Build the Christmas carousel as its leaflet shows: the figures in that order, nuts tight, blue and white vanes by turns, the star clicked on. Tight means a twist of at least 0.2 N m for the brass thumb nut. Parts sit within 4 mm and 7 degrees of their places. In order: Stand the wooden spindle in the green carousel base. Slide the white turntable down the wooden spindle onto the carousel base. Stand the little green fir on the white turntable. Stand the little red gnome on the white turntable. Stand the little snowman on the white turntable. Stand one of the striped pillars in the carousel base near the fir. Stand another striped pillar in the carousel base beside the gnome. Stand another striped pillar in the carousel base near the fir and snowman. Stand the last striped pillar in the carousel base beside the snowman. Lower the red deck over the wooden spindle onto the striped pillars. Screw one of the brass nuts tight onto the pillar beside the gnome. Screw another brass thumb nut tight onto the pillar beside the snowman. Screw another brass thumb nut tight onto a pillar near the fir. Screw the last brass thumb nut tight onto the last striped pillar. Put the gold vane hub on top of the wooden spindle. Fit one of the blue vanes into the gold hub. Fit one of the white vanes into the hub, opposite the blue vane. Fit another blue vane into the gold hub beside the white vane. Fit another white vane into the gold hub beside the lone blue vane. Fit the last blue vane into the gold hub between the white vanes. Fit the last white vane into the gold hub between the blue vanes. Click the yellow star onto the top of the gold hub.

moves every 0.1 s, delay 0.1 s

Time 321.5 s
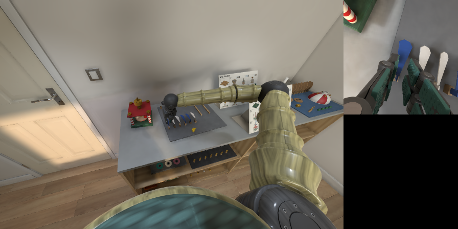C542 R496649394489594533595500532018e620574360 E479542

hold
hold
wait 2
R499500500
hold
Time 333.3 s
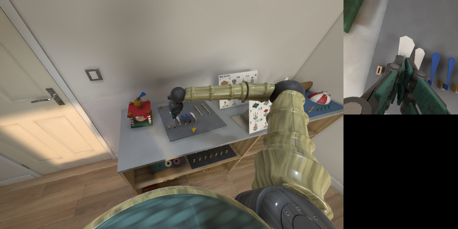C542 R506635398491594534597500525002e627566355 E479542

R481454504500528499500e464478519
R476462504500535499500
R475473505500539499500
R475482505501540499500
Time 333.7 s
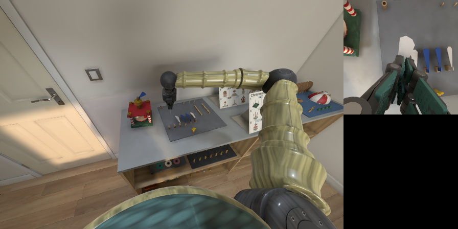C542 R499618399504594534599500488002e615558361 E479542

R474488504501539499500e451489519
R475489503501539500500e451490516
R475491503501539500500e452476510
R475490503501538500500e452462504
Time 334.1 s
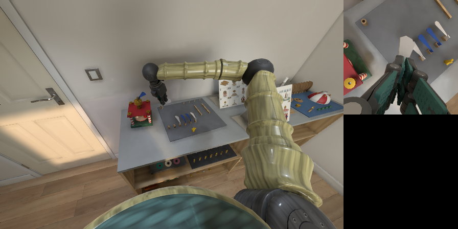C542 R489611401523594525575500434002e594552369 E479542

R475489503500538500500e455462500
R475489503500538500500e457468499
R476490504501538500500e462481500
R476491504501538500500e466490501
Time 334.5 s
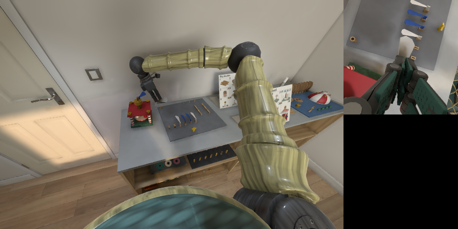C542 R478607403533594508526499403002e574537370 E479542

R475491504501539500500e466483497
R475491504501539500500e469485497
R474490503501538500500
R475491503501538501500
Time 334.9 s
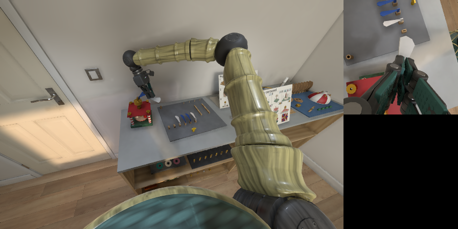C542 R467603404533594488467500406002e559531370 E479542

R476491504501538501500
R475491503500538500500
R474491503500538500500
R474491504501539500500
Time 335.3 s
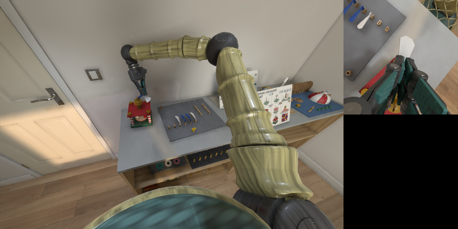C542 R456599406521594472421500439002e551530370 E479542

R475492505501539500500e496501500
R475494504501539501500e499504502
R475499503501537501500
R477504504501535501500
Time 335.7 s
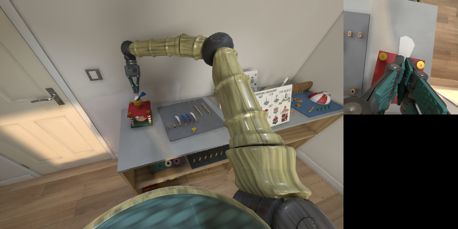C542 R444596408502594466400500494002e547531369 E479542

R483514503501525501500
R491523501500513500500
R497523500500506500500
R499516500
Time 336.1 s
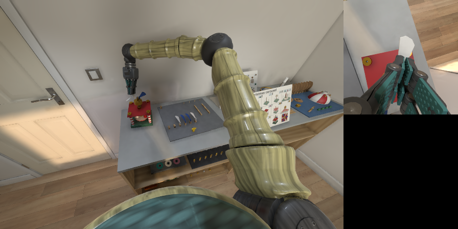C542 R437601409489594467405500532002e547532370 E479542

R500507499
R500502499
hold
hold
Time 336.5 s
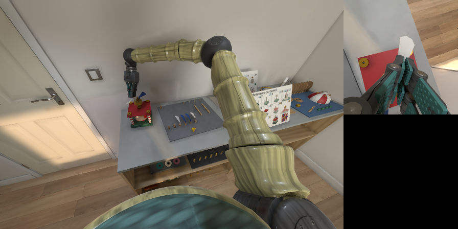C542 R437606409488594468406500534002e547533371 E479542

hold
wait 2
R503501501498500503500
R505502502495500505500
R505504502
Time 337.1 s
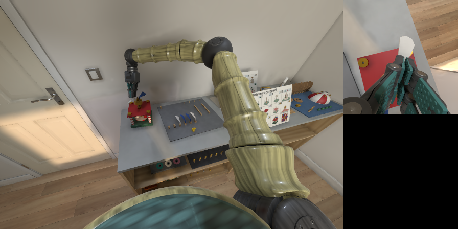C542 R437606409486593466406498533002e549534371 E479542

R502505500
R499505498
R499504499
R500502500
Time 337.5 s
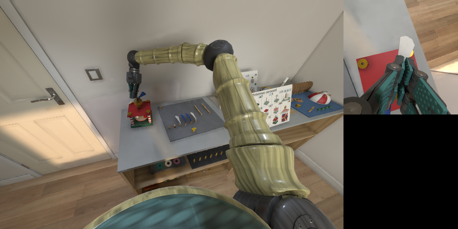C542 R438608410484592464406497533002e551537372 E479542

hold
hold
hold
hold
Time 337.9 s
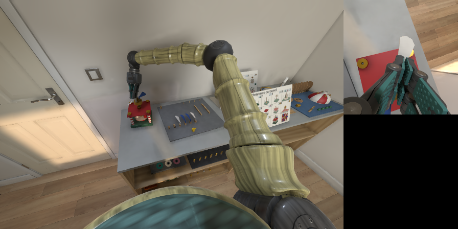C542 R438608410484592464406497534002e550537372 E479542

R499505499501500499500
R498510498502500498500
R498510498502500498500
R499507499502500499500
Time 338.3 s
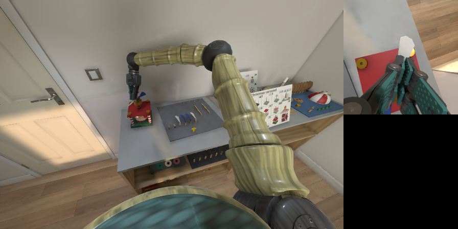C542 R438611409486593465406499533002e549537372 E479542

hold
hold
R500500500
hold
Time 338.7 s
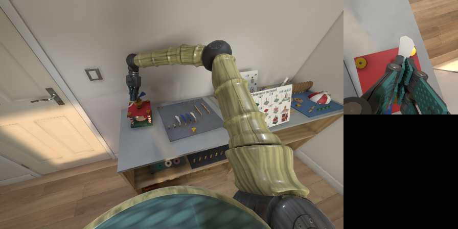C542 R438612409486593466406498533002e549537372 E479542

hold
hold
R500499499500500500510
R500499499500500500503
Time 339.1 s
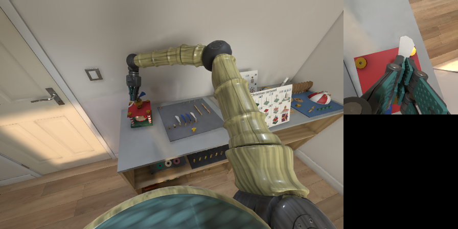C542 R438612409486593466406498533002e549537372 E479542

hold
hold
R500495500500499500500
R503483500500495500500
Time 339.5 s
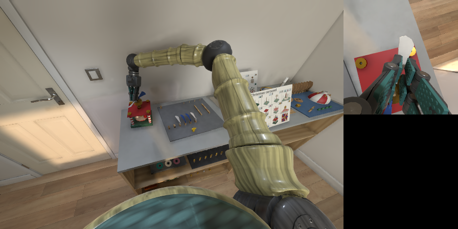C542 R438612409486593466406498533008e549537372 E479542

R509476499500488500510
R520484498500476500500
R530497498500466500500
R533507498500462500500
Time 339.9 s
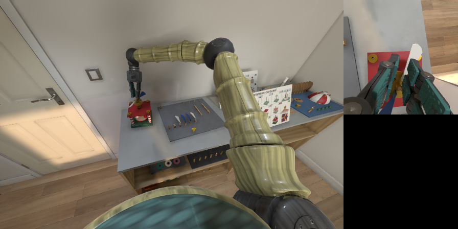C542 R444605409495593465400498507018e550535371 E479542

R533511498500461500500
R533513497501460500500
R533514498501460500500
R534515498500461499500
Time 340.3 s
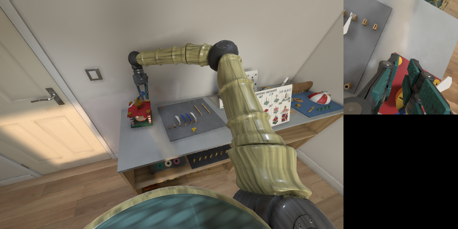C542 R459610408515594469413497450018e555537372 E479542

R534515499500461499500
R533514498500461500500
R533514498500461500500
R532514498501461500500e529504498
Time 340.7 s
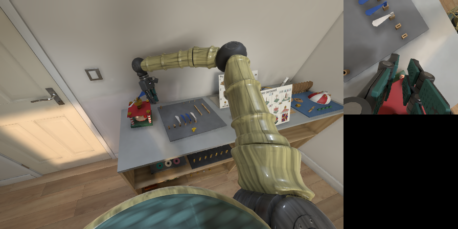C542 R473616407529594484456498410018e564538372 E479542

R532514498501461500500
R532515499500461500500
R532514499500461500500
R532514498500461500500
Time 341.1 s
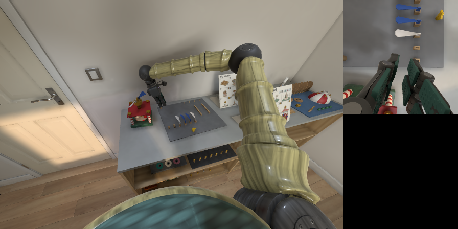C542 R489624407532594507522500402018e582540369 E479542

R532514498500462500500
R531514498500462500500e545510488
R531514498500461500500e547513486
R532515498500461500500e551513482
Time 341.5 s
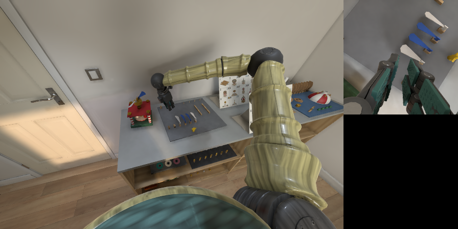C542 R501629406524594523567500426018e597542366 E479542

R531514498500462500500e552514479
R531515497500462500500
R531516498500462500500
R530518498499462500500
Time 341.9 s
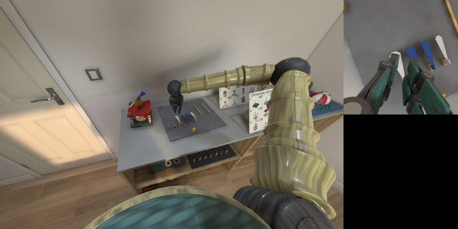C542 R515636406508594533597500476018e619548357 E479542

R527519497499465500500
R523521497500471500500e534522477
R517521498500478500500
R509518499500487500500
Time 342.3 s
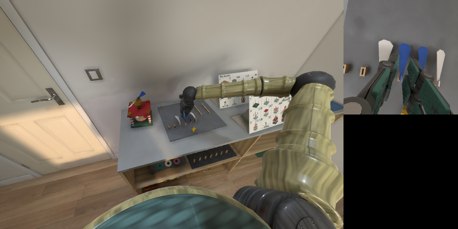C542 R527645405492594533597500524018e638557345 E479542

R503513499
hold
R500501500500500500500
hold
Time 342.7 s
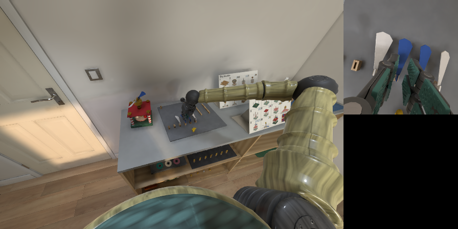C542 R528649405489594532595500532018e641560343 E479542

hold
R499506500
R499513499
R499513499
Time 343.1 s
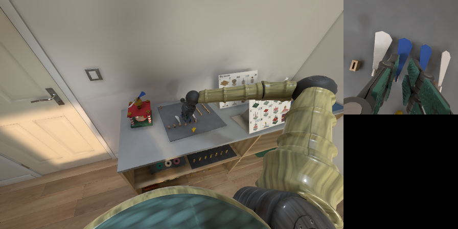C542 R528652405489594532595500532018e641560343 E479542

R500509500
R500504500
R499500499500500500482
R499499499
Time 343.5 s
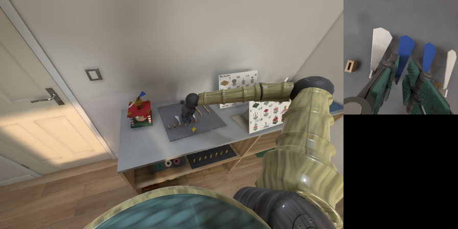C542 R528655405489594532595500532018e640561344 E479542

hold
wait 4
R500499500
R500496500
R499486500
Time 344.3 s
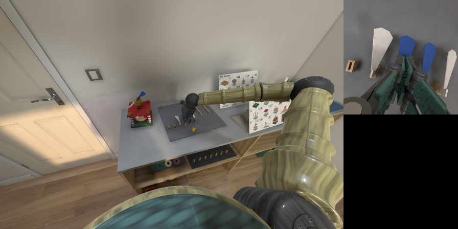C542 R528655405489594532595500532002e640561344 E479542

R498473500500501500500
R492463500500507500500
R484458501500515499500e486482509
R473461502500524499500e469478521
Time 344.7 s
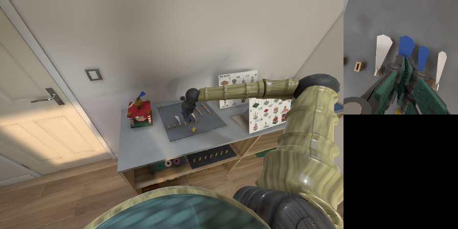C542 R527644405490594533596501527002e640557343 E479542

R466466503500531499500e456473528
R462471503501535499500e446472531
R461475503501537499500e442475530
R461479503501537499500
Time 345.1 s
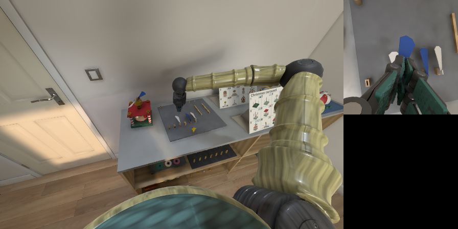C542 R514629406505594533599500484002e623547354 E479542

R461482502500536500500
R462483502501536500500
R462483502501536500500
R462483502501536500500
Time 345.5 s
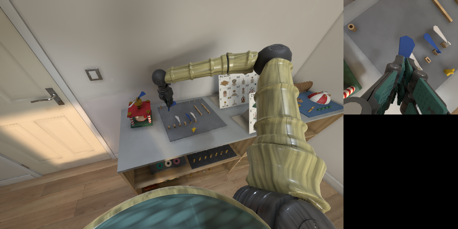C542 R497621407523594525575500434002e597538364 E479542

R462483502500536500500e448494511
R462483501500536500500e450496509
R462484501501536500500e452496507
R461483502501536500500e454496505
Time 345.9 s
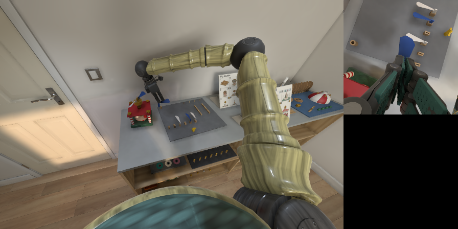C542 R481613408533594509529499404002e574534369 E479542

R461483502501536500500e457498503
R462484502501536500500
R462486501501536500500
R463489501501534500500
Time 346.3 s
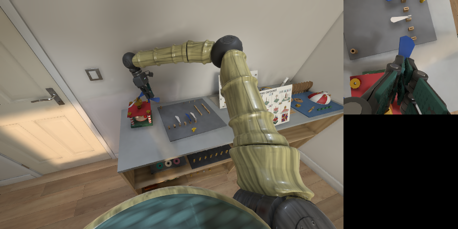C542 R464606409533594491474500403002e555533370 E479542

R465492501501532500500
R471497502500527500500
R478502501500521501500
R487508500501513501500
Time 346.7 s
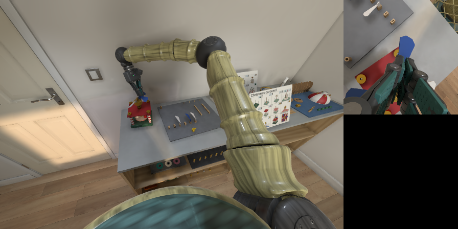C542 R449603409526594476432500426002e541534370 E479542

R495510500501506500500
R499506500500502500500
hold
hold
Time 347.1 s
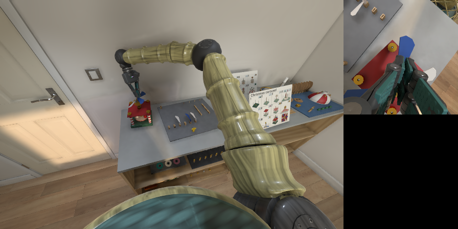C542 R445606409522594474423500436002e538536371 E479542

hold
hold
R501503502500499501500
R502505503499499501500
R502505502499499501500
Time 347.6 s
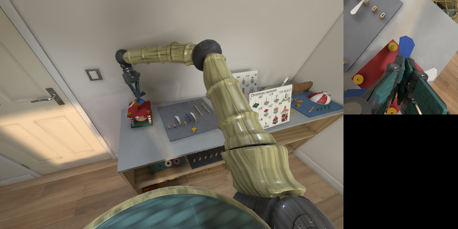C542 R445607410522594474424499435002e539536371 E479542

R501504501
R500504499
R500504499
hold
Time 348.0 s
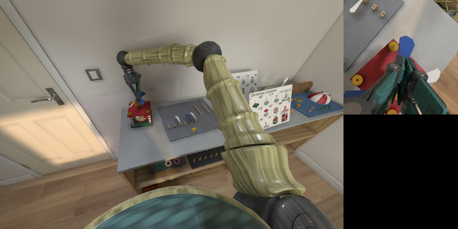C542 R446609410521594473424498435002e539538371 E479542

hold
hold
R499504500500500499500
R499509500
R499510500
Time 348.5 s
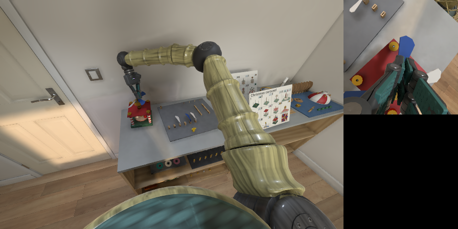C542 R446610410522594473424499435002e539538372 E479542

R499507499
R500503499
hold
hold
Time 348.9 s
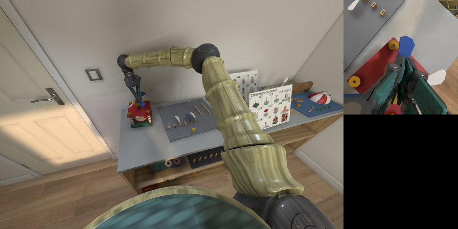C542 R446613410522594473424499435002e538540372 E479542

R500499500500500499510
R500499499500500499503
R499500499500500500500
hold
